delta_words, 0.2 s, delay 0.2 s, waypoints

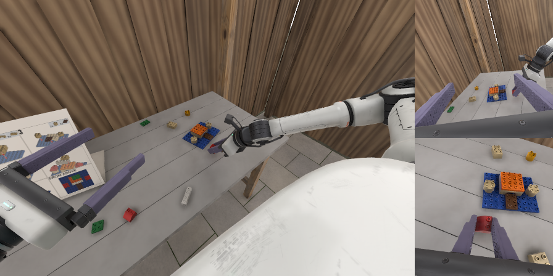R 28 514 440, -51 76 40, 61 0 79, 31. L -202 245 211, 39 13 91, 90 14 -41, 128. Base. Camera 560, 0 72 70, 100 0 0

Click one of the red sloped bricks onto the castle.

R left 70 up 23 away 59 tipaway 0 close 10 L away 1 tipaway 0 B500500500
